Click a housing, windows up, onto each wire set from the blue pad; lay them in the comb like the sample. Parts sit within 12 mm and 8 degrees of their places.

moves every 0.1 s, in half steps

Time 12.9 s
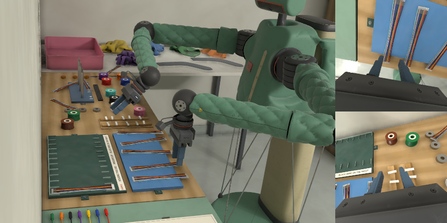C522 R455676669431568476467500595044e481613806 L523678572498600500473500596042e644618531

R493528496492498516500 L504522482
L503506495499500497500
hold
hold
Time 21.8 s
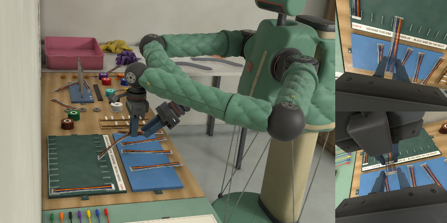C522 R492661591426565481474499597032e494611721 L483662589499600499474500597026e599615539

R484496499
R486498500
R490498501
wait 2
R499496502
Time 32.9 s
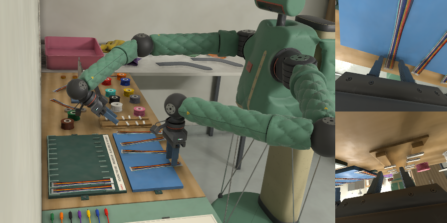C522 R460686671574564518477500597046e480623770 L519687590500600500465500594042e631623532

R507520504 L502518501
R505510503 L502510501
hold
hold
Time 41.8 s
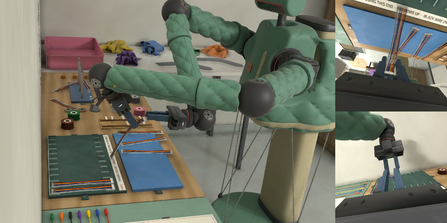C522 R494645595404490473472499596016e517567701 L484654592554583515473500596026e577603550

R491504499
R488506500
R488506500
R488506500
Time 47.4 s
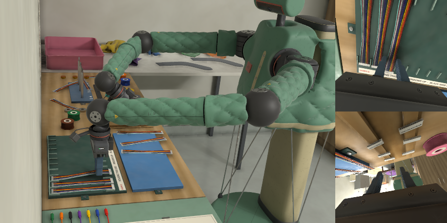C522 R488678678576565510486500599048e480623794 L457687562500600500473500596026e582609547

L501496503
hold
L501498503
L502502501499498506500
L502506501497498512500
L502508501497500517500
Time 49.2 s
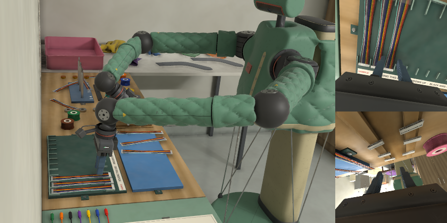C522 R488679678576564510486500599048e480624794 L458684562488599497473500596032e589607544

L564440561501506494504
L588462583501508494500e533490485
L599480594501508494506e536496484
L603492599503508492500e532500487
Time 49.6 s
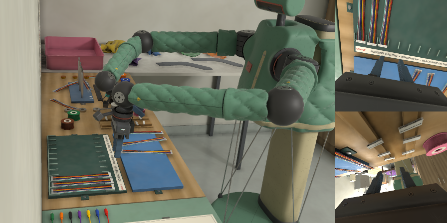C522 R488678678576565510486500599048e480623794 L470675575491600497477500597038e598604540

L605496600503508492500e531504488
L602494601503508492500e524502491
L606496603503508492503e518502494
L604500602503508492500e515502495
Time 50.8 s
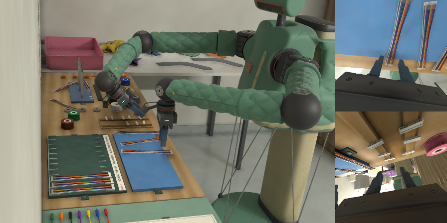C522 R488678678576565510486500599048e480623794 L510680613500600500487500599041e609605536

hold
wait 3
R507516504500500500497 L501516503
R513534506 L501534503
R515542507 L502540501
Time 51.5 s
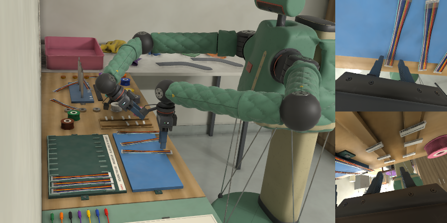C522 R489682679576564511486500599045e480625794 L510684613500600500487500599041e608606536

R511536505 L502532501
R510526504 L502522501500500500500
R508518503 L501516503
R505508503 L501508503
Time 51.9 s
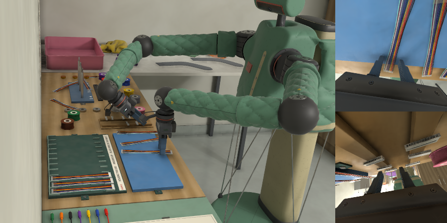C522 R490688679576564511486500599045e480629794 L510690613500600500487500599041e607609536

R503504502
hold
R502498501500498500460 L502498501500500500460
R501496503500500500460
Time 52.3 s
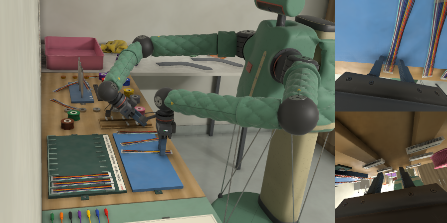C522 R491689679576564511486500599044e480630794 L510690613500600500487500599036e607609536

R501496503500500500460
R501498503500500500490
R502498501498500499490
R502498501500500500490e500500486
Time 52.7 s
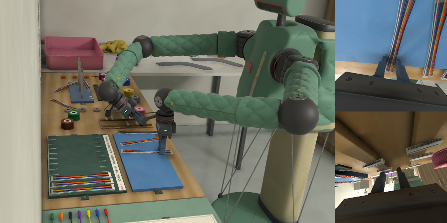C522 R491689679576564511486500599032e480630794 L510690613500600500487500599026e607609536

R501496503500500500500
hold
hold
R502498501
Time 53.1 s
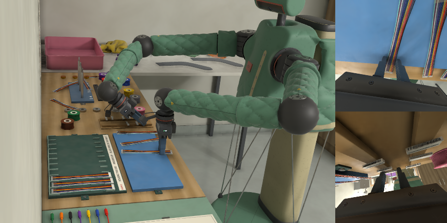C522 R491689679576564511486500599032e480629794 L510690613500600500487500599026e607609536

hold
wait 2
R502464501 L494472501
R502432497500500504500 L487446502
R502410485495498527500e494432491 L483424501
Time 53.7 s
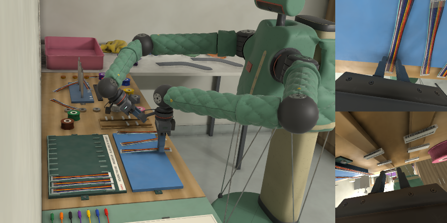C522 R491683678575565511486500599032e480626794 L509685613500600500487500599026e607607537

R503410472492496554500e493402489 L484424499e485490505
R500406458488496573500e498380485 L480420497e481474507
R499412452488496577500e501382475 L482428496e479468511
R499414445485496580500e508380465 L475432491500498496500
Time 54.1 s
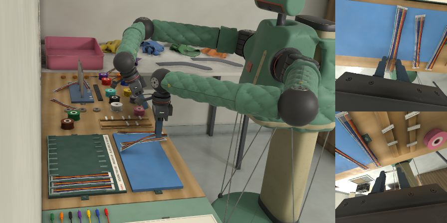C522 R491665671540591507484500599032e480603793 L505670612500600500487500599026e606601537

R500422439484496582500 L475448487501498491500
R503436427484496582500 L474462484502496485500
R506450419485496580500 L476472483504494479500
R511464406484496582500 L473476479504494474500
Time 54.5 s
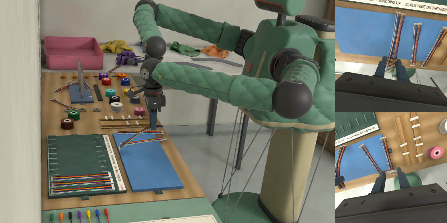C522 R491652656483598497481500598032e483579781 L499662608510599502484499599026e600598540

R514474401484496579500 L474480477504494474500
R519480394483494581500 L473482476502494473500
R522480392480494582500 L471484475504494474500
R523480394481496580500 L473484476504494474500e446496526
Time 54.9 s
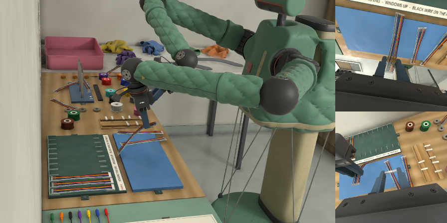C522 R493648637439578487478499598032e491565755 L494659604527596506480500598026e591597543

R526476396481496580500 L473482476504494474500
R529474393480496582500 L471480475504494474500
R529476396478496581500 L471484475504494474500
R522480403479496579500 L471484478506494475500e440490536
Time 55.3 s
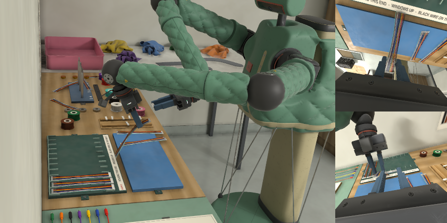C522 R499644615408531476475500597032e506560721 L488656598543590511476500597026e582596548

R514486417482496571500 L473484479505496477500e444478538
R496500441488498546500 L484484488503498488500e460484527
R478514467 L496492500500498496500
R466522483
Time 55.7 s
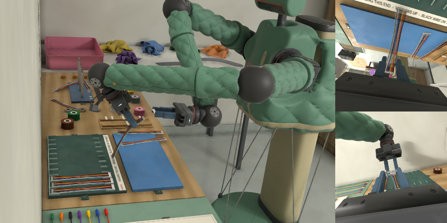C522 R499643599404489473473500596032e517564702 L484654594554583516473500596026e575592553

R466522491
R479514496
hold
hold
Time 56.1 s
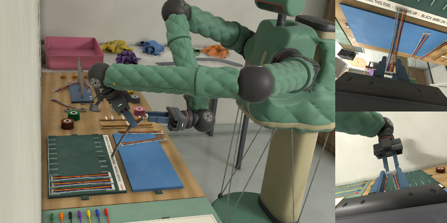C522 R494647597404490473473500596032e517567701 L484654594554583516473500596026e576592553

hold
R496500502
R490502501
R490502501
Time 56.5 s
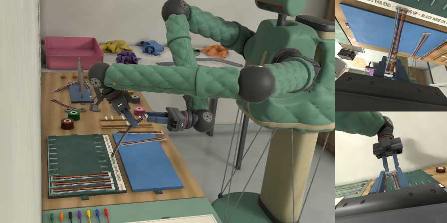C522 R493647597404490473473500596032e516568701 L484654594554583516473500596026e576592553

R494500501
R497500501
hold
hold
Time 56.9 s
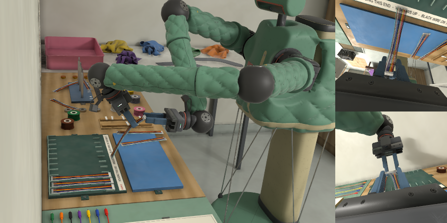C522 R492648596404490473473500596032e516568701 L484654594554583516473500596026e576592553

R500498500
hold
hold
R503498502
hold
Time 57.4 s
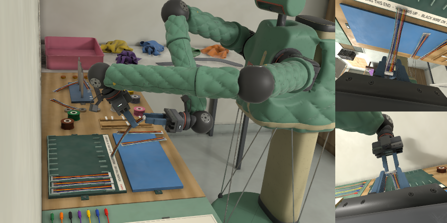C522 R492648596404490473473500596032e516569701 L484654594554583515473500596026e576592553

hold
R502498504
hold
R500496504
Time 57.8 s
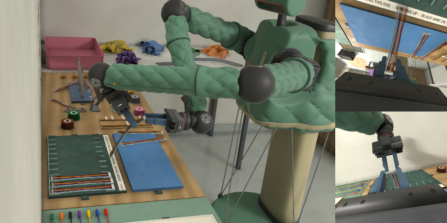C522 R492649596404490473473500596032e516569701 L484654594554583515473500596026e576592553

hold
R499496502
hold
R502496501
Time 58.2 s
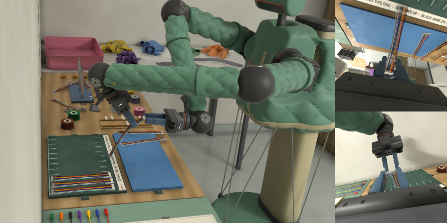C522 R491649596404490473473500596032e516569701 L484654594554583516473500596026e576592553

hold
hold
R499498502
R499498502500498500510
R499498502500498500507
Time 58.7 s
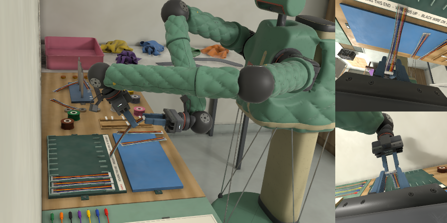C522 R491649596404490473473500596032e516569701 L484654594554583516473500596026e576592553

hold
hold
hold
hold
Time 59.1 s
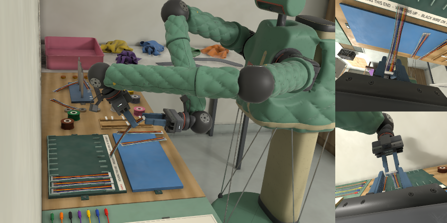C522 R491649596404490473472500596039e516569701 L484654594554583516473500596026e576592553

R502496504
R507490504
R511482505
R513478506
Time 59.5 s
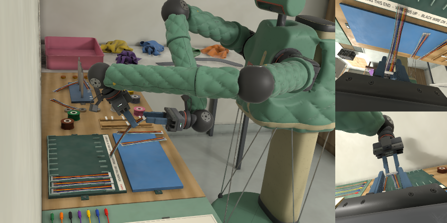C522 R492647596404490472472500596039e516567701 L484654594554583516473500596026e576592553

R512480507
R509486505
hold
hold
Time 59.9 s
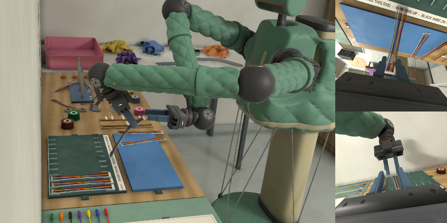C522 R494645597404490473472500596039e517566702 L484654594554583516473500596026e576592553

R501496503499500502477
hold
hold
R503496502
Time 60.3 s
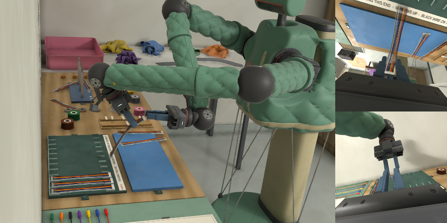C522 R493645597404489473472500596016e517566702 L484654594554583516473500596026e576592553

hold
R497498501
R493502500
R490504501
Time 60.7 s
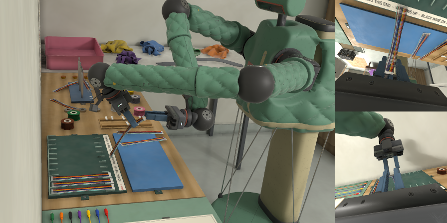C522 R493646596404489473472500596016e517566702 L484654594554583516473500596026e576592553

R490506501
R488506500
R487506499
R487504499
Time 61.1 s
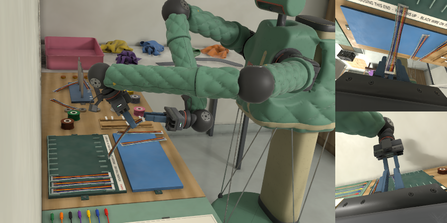C522 R492647596405489472472500596016e517567701 L483655594553584515473500596026e576592553

R488504500
hold
hold
R494496501
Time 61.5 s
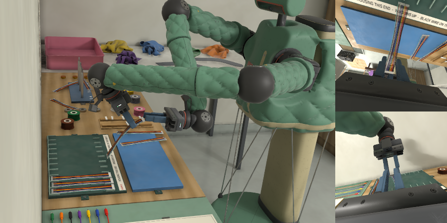C522 R492647596405489473472500596016e517567701 L483655594552584515473500596026e576592553

R501492506e492514502
R507488507
R512488507
R511490505
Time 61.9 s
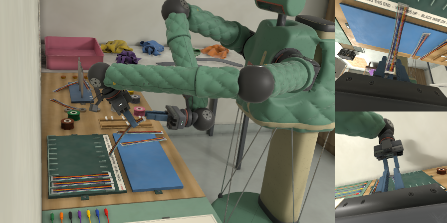C522 R493645597404489473472500596016e516566702 L484654594554583516473500596026e576592553

hold
hold
hold
R498498522504502486500 L481506488496500510500
R493504545508502468505 L462514474495500520500
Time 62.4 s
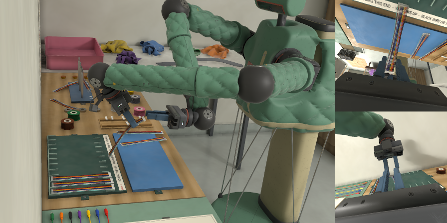C522 R494645597404490473472500596016e515566703 L483655594554583516473500596026e575592553

R470518571514500447500 L452516463491500530500
R450538584518500433508 L451514458490500536500
R439546591520500425500 L450512455489500538500e509506494
R439548591521500421503e417534649 L451514451488500538500e509506494
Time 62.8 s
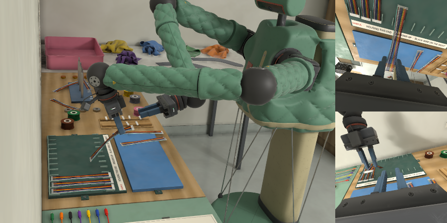C522 R485652614410537475473500596024e501563729 L472659584532594509473500596026e578593551

R444548590520500423500 L450512452488502538500e506510494
R445546593522500422503 L445512452488500538500e505512496
R448544595522500422500 L442508457491500534500
R448540595521500421503 L442506461492500528500
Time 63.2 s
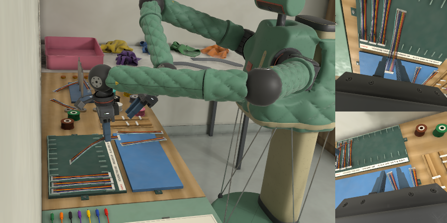C522 R473662632443581485473499596030e489570757 L461662575508600502473500596026e581593549

R450540596520502423500 L438508471496500518500
R451536594521500424503 L437518480497500508500
R452534597522500422500 L463534491e450522528
R454530594520500423503 L499548502
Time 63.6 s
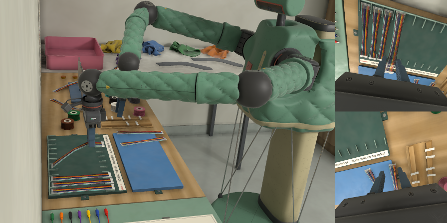C522 R463670651493600498473500596036e482585774 L449667570500600500473500596026e575597552

R454528596521500421500 L525554506
R457524596522500422504 L530552509
R456520593521500424500 L524552508
R453520591520500426500 L516554508
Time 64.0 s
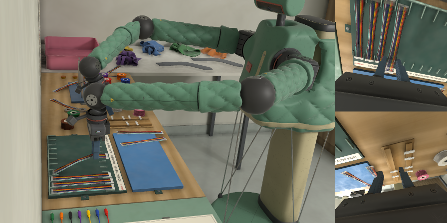C522 R453676670547588512474500597043e479604777 L453678571500600500473500596026e578601550

R459516578517500438500 L509548505e480530509
R469510561515500453500e506556440 L505540503e478520512
R487500532509500475500e505526447 L503520502e478518512
R497496512 Le479518511
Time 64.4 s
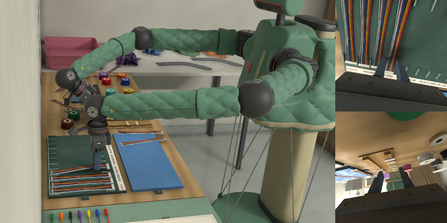C522 R446679682573565519475501597043e479613772 L454687571500600500473500596026e578604550

hold
hold
hold
hold
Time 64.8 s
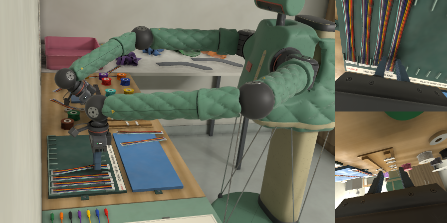C522 R446678682574564519474500597043e480613772 L454687571500600500473500596026e578605550

R502500501
R502500501
hold
hold
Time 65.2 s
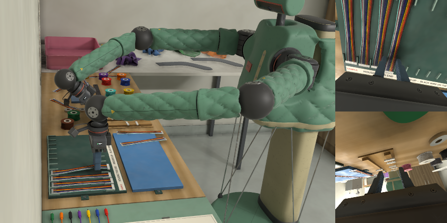C522 R445679682574564520474500597043e480613771 L454687571500600500473500596026e578605550

L501506503496500514500
L501512503492500524500
L505510503495500520500
L502500504497500508510
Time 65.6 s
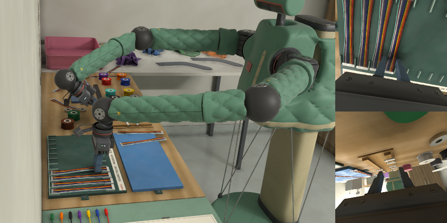C522 R445679682574564520474500597043e480613771 L454689571490599497473500596026e583606547

L501498503499500502506
hold
hold
hold
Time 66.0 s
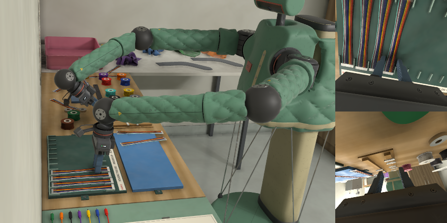C522 R445679682574564520474500597043e480614771 L454690571488599496473500596032e583606547

hold
hold
hold
L504464505e486494508
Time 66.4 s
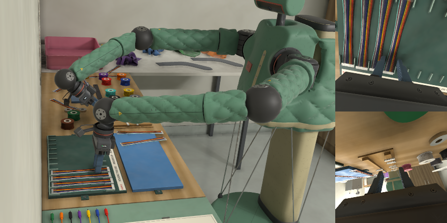C522 R445679682574564520474500597043e480613771 L454690571488599496473500596032e583606547

L510436514e494476506
L534434544501496498500
L559462579500494496503
L573482599501492494500
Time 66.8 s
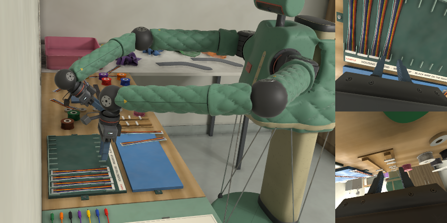C522 R445679682574564520474500597043e480614771 L461680579490599497471500596032e587600545

L575496603501492494505e504498498
L575500603501492494500e497500501
L575500607503492495500e493500503
L576500606503492495500e493502503
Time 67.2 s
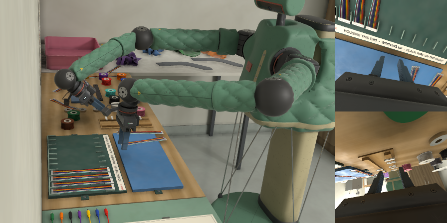C522 R445679682574564520474500597043e480614771 L476679600493600497465500594037e590599544

L577498604503492495503e486500508
L578498605501492494500e483498508
L577500604501492494500
L576500606503492495500
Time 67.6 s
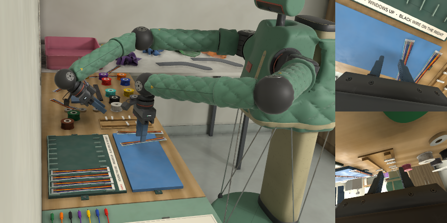C522 R445679682574564520474500597043e480614771 L491680621497600498460501592040e589597544

L572498604504492493500
L563498588503492495500e470502514
L549498566502494497503e472500515
L529498537
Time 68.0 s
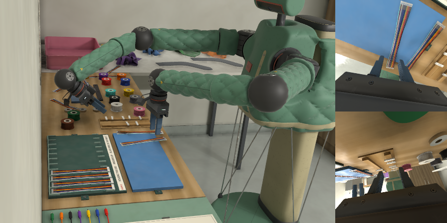C522 R445679682574564520474500597043e480614771 L503680638499600499455501589040e585597546

L511498516
hold
hold
hold
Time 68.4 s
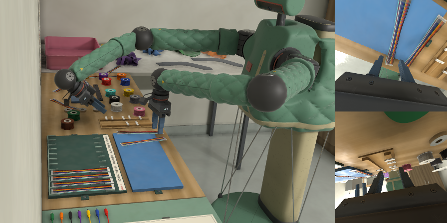C522 R445679682574564520474500597043e480614771 L505680640500600500455500589043e585597547

hold
R509516505500498500500 L501516503
R513534506 L501534503
R515540507500498500500 L502540501
R510530506 L500530500
